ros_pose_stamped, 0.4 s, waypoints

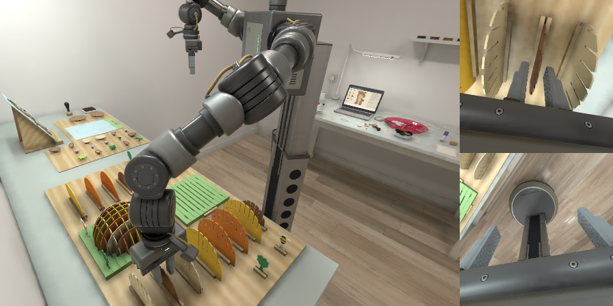R 368 -117 405, 0 0 -100, 0 -100 0, 110. L 478 628 81, 0 0 -100, 81 58 0, 22. Base. Camera 415 985 613, -19 -85 -50, -98 19 5
right_pose: {position: {x: 0.3680, y: -0.1167, z: 0.4055}, orientation: {x: 1.000, y: 0.000, z: 0.000, w: 0.000}}
right_gripper: {position: 0.1100}
left_pose: {position: {x: 0.4782, y: 0.6275, z: 0.0811}, orientation: {x: -0.458, y: -0.889, z: 0.001, w: 0.001}}
left_gripper: {position: 0.0224}
base: {forward: 0.0000, left: 0.0000, turn_left: 0.000}

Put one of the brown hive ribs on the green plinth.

right_pose: {position: {x: 0.3678, y: -0.1180, z: 0.4048}, orientation: {x: 1.000, y: 0.000, z: 0.000, w: 0.000}}
left_pose: {position: {x: 0.4787, y: 0.6272, z: 0.0815}, orientation: {x: -0.458, y: -0.889, z: 0.000, w: 0.000}}
left_gripper: {position: 0.0004}
base: {forward: 0.0007, left: 0.0000, turn_left: -0.001}
